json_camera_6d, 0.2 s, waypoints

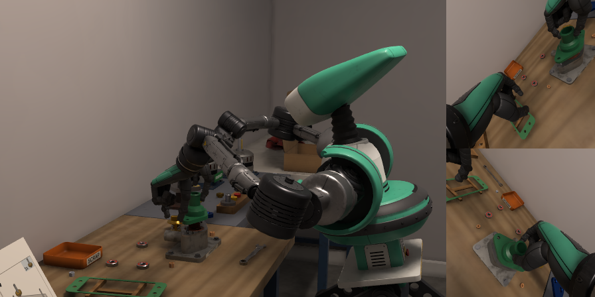R -78 132 1704, 0 99 16, -100 1 -3, 14, tips 15 27 124, 15 67 125, 7 44 63, -10 41 57, -22 41 52. L -117 156 1485, -2 98 17, 79 12 -60, 15, tips 15 -26 125, 15 -68 126, 6 -43 74, -10 -40 66, -22 -39 60. Base. Camera 575, 1 -99 -17
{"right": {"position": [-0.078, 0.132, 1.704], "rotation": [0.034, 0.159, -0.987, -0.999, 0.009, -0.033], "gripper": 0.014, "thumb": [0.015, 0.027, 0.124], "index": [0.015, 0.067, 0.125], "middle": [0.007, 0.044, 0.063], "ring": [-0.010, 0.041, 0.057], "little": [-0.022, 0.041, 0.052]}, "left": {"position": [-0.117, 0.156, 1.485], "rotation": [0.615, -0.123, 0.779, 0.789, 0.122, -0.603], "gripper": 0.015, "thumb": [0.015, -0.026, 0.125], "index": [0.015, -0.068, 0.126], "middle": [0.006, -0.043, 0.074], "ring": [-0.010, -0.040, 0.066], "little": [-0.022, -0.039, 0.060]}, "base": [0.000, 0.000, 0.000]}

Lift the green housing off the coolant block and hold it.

{"right": {"position": [-0.078, 0.130, 1.705], "rotation": [0.033, 0.159, -0.987, -0.999, 0.008, -0.032], "gripper": 0.000, "thumb": [0.017, 0.046, 0.118], "index": [0.018, 0.048, 0.119], "middle": [0.007, 0.044, 0.063], "ring": [-0.010, 0.041, 0.057], "little": [-0.022, 0.042, 0.051]}, "left": {"position": [-0.117, 0.156, 1.485], "rotation": [0.615, -0.123, 0.779, 0.789, 0.122, -0.603], "gripper": 0.015, "thumb": [0.015, -0.026, 0.124], "index": [0.015, -0.068, 0.126], "middle": [0.006, -0.043, 0.073], "ring": [-0.010, -0.040, 0.066], "little": [-0.021, -0.039, 0.059]}, "base": [0.000, 0.000, 0.000]}
